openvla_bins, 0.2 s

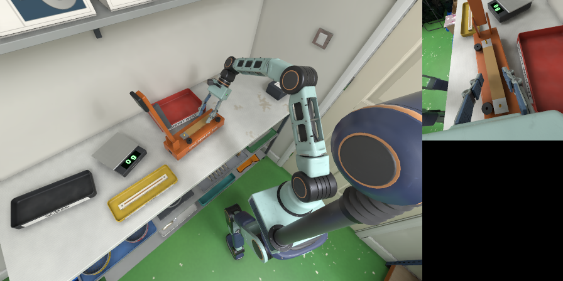R -33 -129 999, -50 80 34, -72 -60 36, 54. Base. Camera 873, 6 -56 -82

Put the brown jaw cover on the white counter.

120 141 133 128 128 128 100 128 128 128
